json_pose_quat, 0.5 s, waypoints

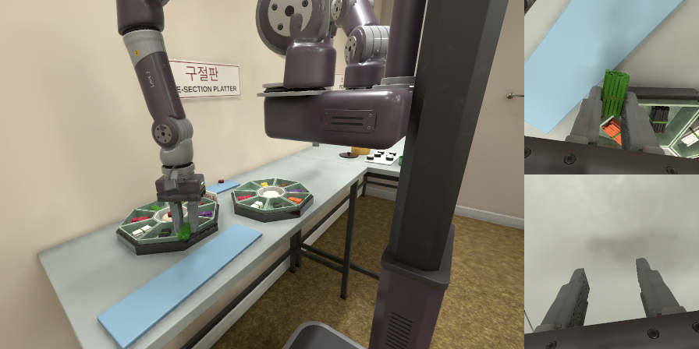R 302 -400 155, 0 -1 -100, -12 99 -1, 55. L 289 297 80, 0 1 -100, 79 61 1, 25. Base. Camera -167 553 372, 61 -72 -33, -77 -63 -4
{"right": {"position": [0.302, -0.400, 0.155], "rotation": [0.002, -0.059, 0.998, -0.004], "gripper": 0.055}, "left": {"position": [0.289, 0.297, 0.080], "rotation": [0.002, -0.442, -0.897, -0.006], "gripper": 0.025}, "base": [0.000, 0.000, 0.000]}

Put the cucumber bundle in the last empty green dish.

{"right": {"position": [0.302, -0.401, 0.154]}, "left": {"position": [0.354, 0.112, 0.080], "rotation": [-0.001, -0.177, -0.984, 0.001]}}
